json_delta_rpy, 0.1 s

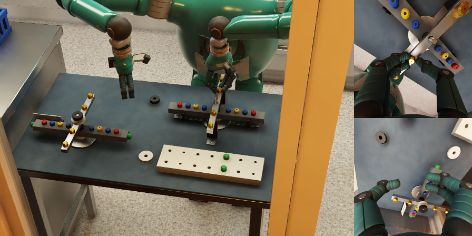R 459 -263 152, 0 0 -100, 94 34 0, 47, tips 0 -33 129, 12 32 131, -12 31 131. L 337 17 98, 1 0 -100, 61 -79 1, 12, tips 0 14 145, 12 -15 145, -12 -14 146. Base. Camera 1830 212 1303, -73 -17 -66, -19 98 -4

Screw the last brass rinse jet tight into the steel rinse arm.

{"right": {"grip": 0.38}, "left": {"position": {"x": -0.2, "y": 0.3, "z": 0.0}, "rotation": {"roll": 0.0, "pitch": -0.1, "yaw": 11.7}, "index": {"index_x": 0.0, "index_y": 1.7, "index_z": 0.2}, "middle": {"middle_x": 0.0, "middle_y": -1.7, "middle_z": 0.8}}}
